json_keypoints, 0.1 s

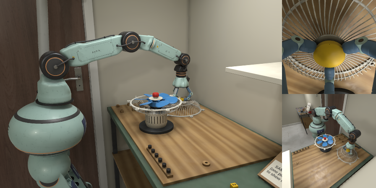R 670 92 70, -2 3 -100, 5 -100 -4, 45, tips 0 -30 134, 26 16 132, -26 16 133. Base. Camera 18 -1115 494, 31 91 -27, 94 -33 -3
{"arm": {"points": [672.9, 87.9, 190.3, 668.9, 124.5, 71.5, 672.1, 59.6, 69.2], "thumb": [0.0, -30.4, 134.2], "index": [26.2, 15.9, 132.4], "middle": [-26.1, 16.0, 132.9]}, "base": [0.0, 0.0, 0.000]}

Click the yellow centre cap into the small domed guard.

{"arm": {"points": [672.6, 89.6, 191.8, 668.7, 129.0, 72.6, 672.4, 54.8, 71.1], "thumb": [0.0, -35.9, 137.2], "index": [31.1, 18.5, 137.3], "middle": [-30.5, 19.0, 136.9]}, "base": [0.0, -0.1, 0.000]}
